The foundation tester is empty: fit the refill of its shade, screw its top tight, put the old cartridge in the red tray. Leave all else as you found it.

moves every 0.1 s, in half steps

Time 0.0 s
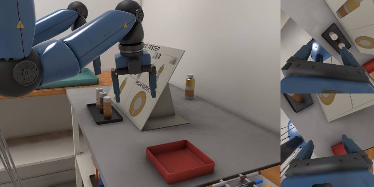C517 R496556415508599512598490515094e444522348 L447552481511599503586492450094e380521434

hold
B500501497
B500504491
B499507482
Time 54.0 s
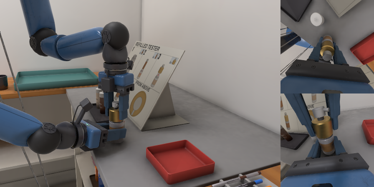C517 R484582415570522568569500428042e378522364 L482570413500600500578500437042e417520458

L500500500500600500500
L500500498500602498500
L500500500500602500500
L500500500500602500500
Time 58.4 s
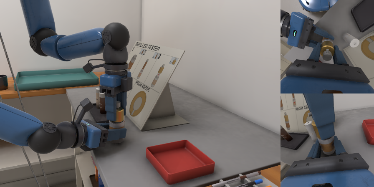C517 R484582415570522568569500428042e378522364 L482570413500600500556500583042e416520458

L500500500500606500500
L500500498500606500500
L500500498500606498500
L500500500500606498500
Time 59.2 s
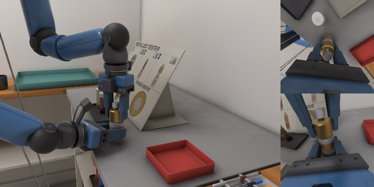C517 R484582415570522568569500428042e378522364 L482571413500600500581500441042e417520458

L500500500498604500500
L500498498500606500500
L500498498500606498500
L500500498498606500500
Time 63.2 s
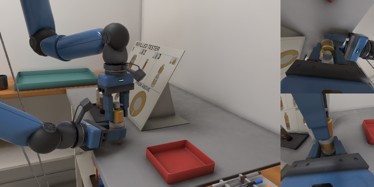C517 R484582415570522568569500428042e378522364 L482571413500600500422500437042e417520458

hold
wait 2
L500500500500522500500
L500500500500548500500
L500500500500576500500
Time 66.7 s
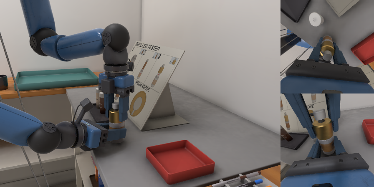C517 R484582415570523567569500428042e378522364 L482571413499600501582501443042e417520458

L500500500500512500500
L500500500500524500500
L500500500500530500500
L500500500500528500500
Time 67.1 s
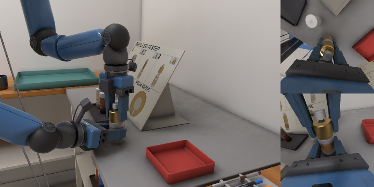C517 R484582415571523566568500427042e378522364 L482571412500600501574501433042e417520458

L500500500500522500500
R500500502500498500533 L498500500500518500518
L498500500500516500500
L498500500500512500500
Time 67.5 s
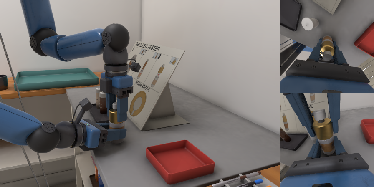C517 R484582414572522566567500426042e378522364 L482571412500600501565500424042e417520458

L498500500500508500500
hold
hold
hold
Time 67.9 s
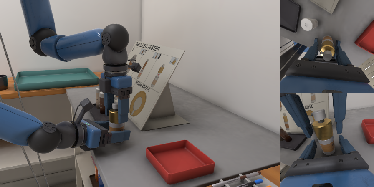C517 R484582415571522567568500427075e378522364 L482571412500600500563500422060e417520458

hold
hold
R484494486500500500504 L500468502500502500500
R466488472500500500510 L500442502500504498500
R455482461496500502500 L498446500501516492500
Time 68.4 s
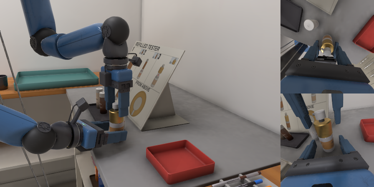C517 R481581412571523567568500427076e373522363 L482565413501600500561500421060e417520458

R453476460493498507511 L494466503502528488503
R462472466491498511500 L495476505502534486500
R475472477488500514500 L496480502502536484504
R482472482486502514500 L494484503504534485500
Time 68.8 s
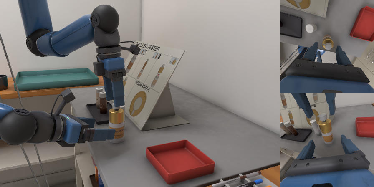C517 R472575404568533565569500428087e361521363 L481559413512599500540496409064e413521460

R484472484484502516500 L497484504504534485500
R482470484484500518500 L494484503502534484500
R480468482482500518504 L494484501502534484503
R477468479480500521500 L492484503502534484500
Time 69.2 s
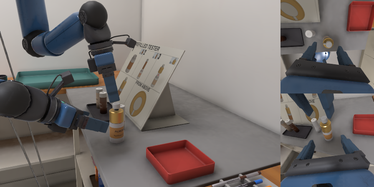C517 R468568400563550560569500427087e354519363 L480555414523597498515495401067e407522464

R477466479480500521505 L492484503502536484500
R479464478480500521500 L492486501502536486500
R479466480480500521500 L494488501502534486500
R482470482484500520500 L494490503502532486500
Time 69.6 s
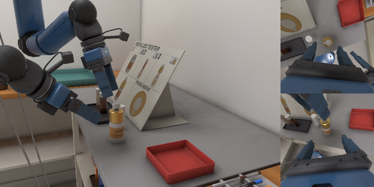C517 R463561395554567551569499427092e352518363 L478552414533594492487497401067e401522468

R484474484486500516500 L492492503502530486503
R488478487489500511500 L494498501501522490500
R491486491493500509500 L496504500501516494500
R496494497495500505500 L498504500500508496500
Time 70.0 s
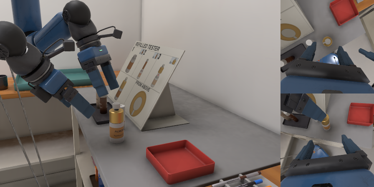C517 R460556392547576545568500427092e353519363 L477551415539591487469500405070e397522472

R498498500 L500502500500502498500
R500500500500500500500 L500500500
R500500500
hold
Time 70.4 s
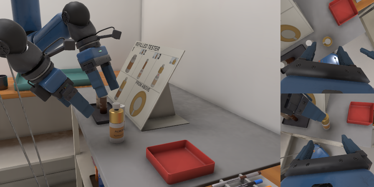C517 R460556392547577544568500427092e353519363 L477552414540591487468500405070e396522473

hold
L510520497
L519542494500498500500
L523554491500496500500
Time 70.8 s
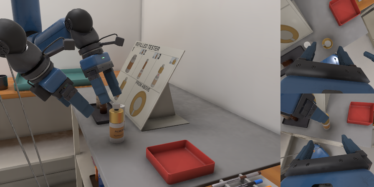C517 R460556392547577544568500427092e353519363 L479558414540591487469500405070e397522472

L523552491500496500500
L521546491
L515536494500498500500
L508522497
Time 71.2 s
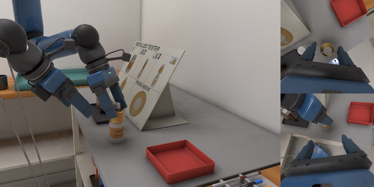C517 R460556392547577544568500427092e353519363 L484567412539591488471500404070e399522470

L504508500498500498460
L502502500500504498460
L500500498500506500460
hold
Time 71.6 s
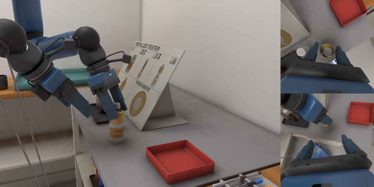C517 R460556392547577544568500427092e353519363 L484568412540591487469500405050e399522470

L500500500500502500460
L500500500500500500460
L500500500500500500490
L500500500500500500490
L500500500500500500490
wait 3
L508470499498500498500
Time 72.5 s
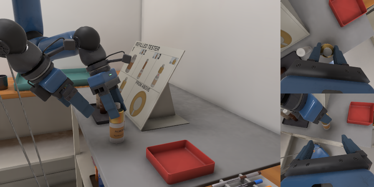C517 R460556392547577544568500427092e353519363 L484568412540591487468500405042e399522470

L518440500495498495500
L538422499492496487500
L559416501490494483500
L571418503488494481500
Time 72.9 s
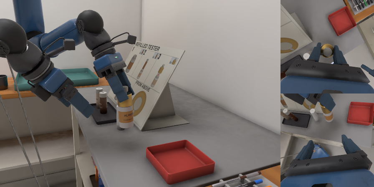C517 R460556392547577544568500427092e353519363 L492553412547587483471497404042e402522468

L581424506488494481500
L586430509490494481500
L588434511490494481500
L589438515492492481500
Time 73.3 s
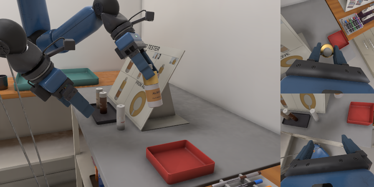C517 R460556392547577544568500427092e353519363 L511537414559577478474492404042e411521463

L589438519494492481500
L589440521494494483500
L588444525494494485500
L587448534496492484500
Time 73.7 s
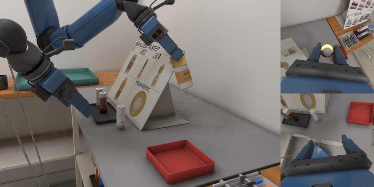C517 R460556392547577544568500427092e353519363 L530525419570568478478491403042e423519460

L586452544496490486500
L582464556497486492500
L573478572498482498500
L563492583499478504500
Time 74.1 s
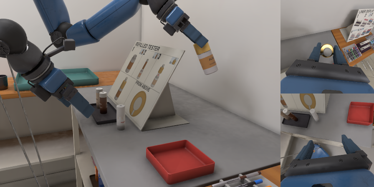C517 R460556392547577544568500427092e353519363 L549517431575564484488490401042e435515460

L552504592499476508500
L540516598499474510500
L532524599498472512500
L526532600498472512500
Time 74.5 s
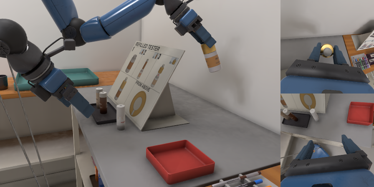C517 R460556392547577544568500427092e353519363 L559520452572570497508488401042e443511464

L522536600498472514500
L516542599496472515500
L514542597496470515500
L510546596498470514500
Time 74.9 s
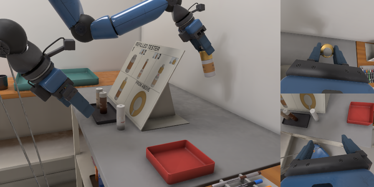C517 R460556392547577544568500427092e353519363 L563530474563577510530488406042e449508469

L508546596498472514500
L504548594498472514500
L502548595498470514500
L499550593498472514500
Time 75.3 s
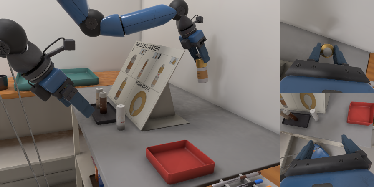C517 R460556392547577544568500427092e353519363 L564541495550584521552490415042e456503475

L497552591498474514500
L493558588500476514500
L488562582499480512500
L484566566499488512500
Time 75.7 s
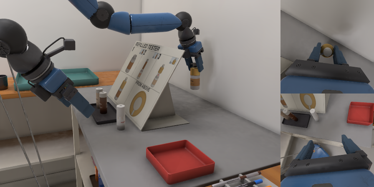C517 R460556392547577544568500427092e353519363 L563554515536589528567496426042e463495483

L482566547499494510500
L485554524501498506500
L493538507500500504500
L498520498
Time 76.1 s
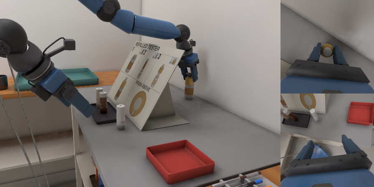C517 R460556392547577544568500427092e353519363 L560567522530591528569500428042e468489487

L500508498500500500528
L500504498
hold
L498502500
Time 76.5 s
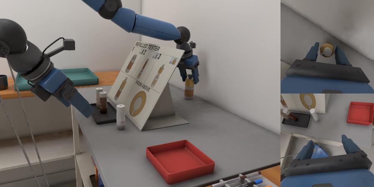C517 R460556392547577544568500427092e353519363 L560568522530591528569500428061e469488487

hold
hold
hold
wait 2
L500472500
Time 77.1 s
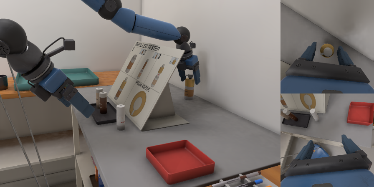C517 R460556392547577544568500427092e353519363 L560568522530591528569500428070e469488487

L500442500
L499416494503502496500
L498402484505502491497
L490404469508506487500
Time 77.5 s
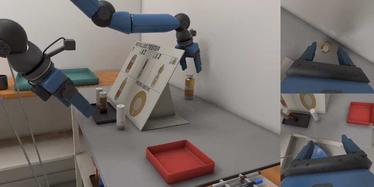C517 R460556392547577544568500427092e353519363 L560552520534589530568498427070e462496484

L478412456512510482500
L465420446515512478500
L454422441515512478500
L446426440516512480497
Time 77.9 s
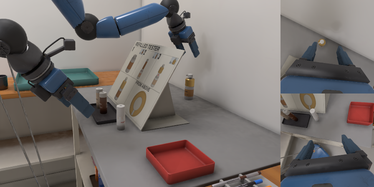C517 R460556392547577544568500427092e353519363 L553533509549580535561496421067e448508477

L441428443514510482495
L435432446514510482500
L433436444514512482500
L432444438512514484500
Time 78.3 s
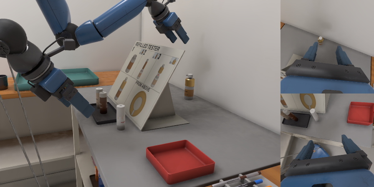C517 R460556392547577544568500427092e353519363 L539518496563568538554497416062e432517471

L429452434512516484497
L429468428510518487500
L426486423509522493500
L428514422508526499500
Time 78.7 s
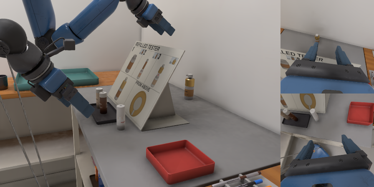C517 R460556392547577544568500427092e353519363 L523511480574559533542500409059e414521468

L430538426506526503497
L433556430503526508500
L437568433501526512500
L444576434499526512500
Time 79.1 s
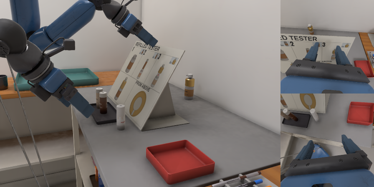C517 R460556392547577544568500427092e353519363 L508522465576562521523504403056e395522471

L445580434499526512500
L444580436498526512500
L442580439497526510496
L440578439497528510500
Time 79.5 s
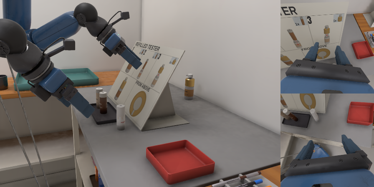C517 R460556392547577544568500427092e353519363 L496539451573568506504505400056e382520477

L436576441495528511495
L437574445495526511500
L442568451497524510500
L453554461497520510500
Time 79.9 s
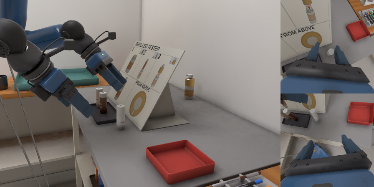C517 R460556392547577544568500427092e353519363 L483555438567574491484502401051e375517484

L466538472497514506500
L482520486499508504500
hold
hold
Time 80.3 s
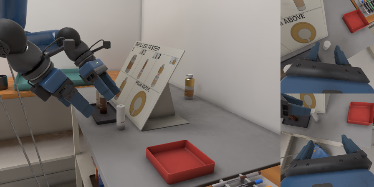C517 R460556392547577544568500427092e353519363 L478561435563576486477500403051e374517486

hold
hold
L515516494500502500500
L529534490500504500500
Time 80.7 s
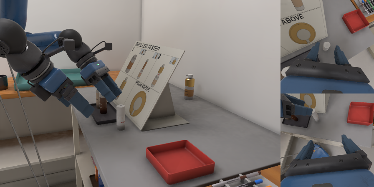C517 R460556392547577544568500427092e353519363 L481563434563576485476500403051e375517485

L531538492500504500500
L526530495500504500500
L516518496
L508508497500500500460
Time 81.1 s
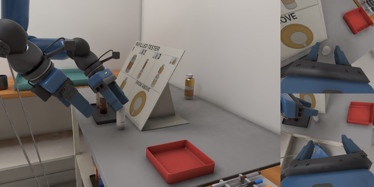C517 R460556392547577544568500427092e353519363 L486569433563576483474500403051e379519481

L500502500500496500460
L500498502500494500460
L500498500
hold
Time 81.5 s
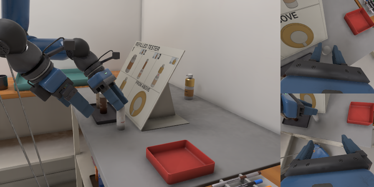C517 R460556392547577544568500427092e353519363 L486569433563576485477500403029e379519481

L500500500500500500463
hold
hold
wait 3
L502478498
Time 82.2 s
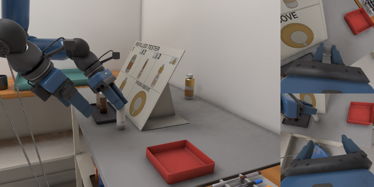C517 R460556392547577544568500427092e353519363 L486569433563576485477500403027e379519482

L507458491
L524458467500502500500
L545468440500506500500
L559476422500508500500
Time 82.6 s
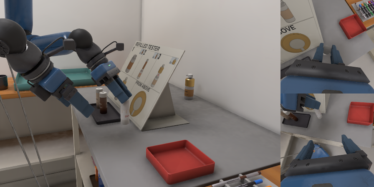C517 R460556392547577544568500427092e353519363 L491561426563576484475500403027e387521478

L564482415500508500500
L566484413500506500500
L566486411500508500500
L564490412498508500500
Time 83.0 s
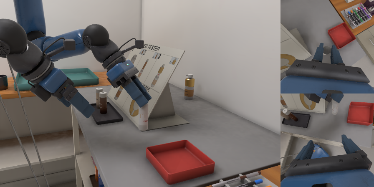C517 R460556392547577544568500427092e353519363 L506557407562576481470501405027e405522466

L564494412498508500500
L564500413500508500500
L564508415500508500500
L555524425500506500500
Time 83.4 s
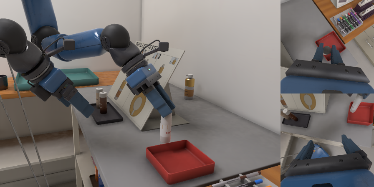C517 R460556392547577544568500427092e353519363 L520558388561576477465500407027e422518451

L543536442498506500500
L524542467
L507538491
L498526502
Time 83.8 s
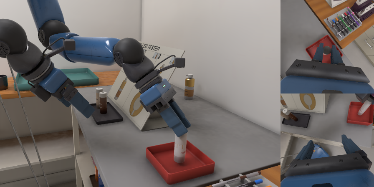C517 R460556392547577544568500427092e353519363 L527566379560576475462500407027e430514445

L498512502500500498523
L500506500
L500504500
L500502500
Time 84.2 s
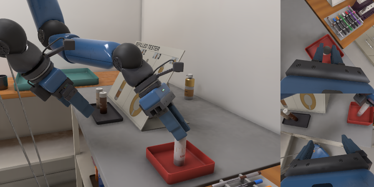C517 R460556392547577544568500427092e353519363 L526568379561575475462500407029e430514445

hold
hold
hold
hold
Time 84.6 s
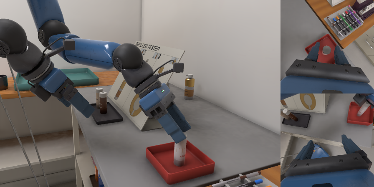C517 R460556392547577544568500427092e353519363 L526568380561576475462500407050e430514445

hold
L494468503500500500509
L487436508500500500524
L466426522
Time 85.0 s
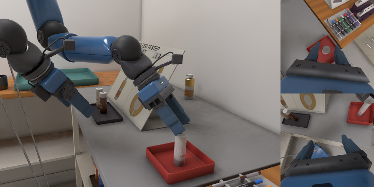C517 R460556392547577544568500427092e353519363 L525561380561575475462500407050e428515446

L446430539500500502538
L437434546
L439442546500500500529
L450458538
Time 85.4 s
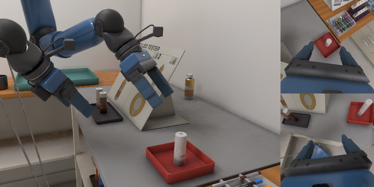C517 R460556392547577544568500427092e353519363 L513547389560576475462499408094e418519455

L467474526
L483488512
hold
L500500500
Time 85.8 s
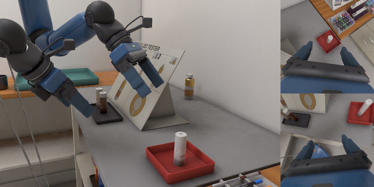C517 R460556392547577544568500427092e353519363 L508543393560576475462500408094e414520458

hold
hold
hold
hold
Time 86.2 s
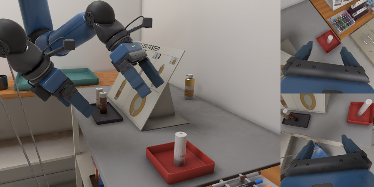C517 R460556392547577544568500427092e353519363 L508543393560576475462500407094e414520458

hold
hold
hold
hold
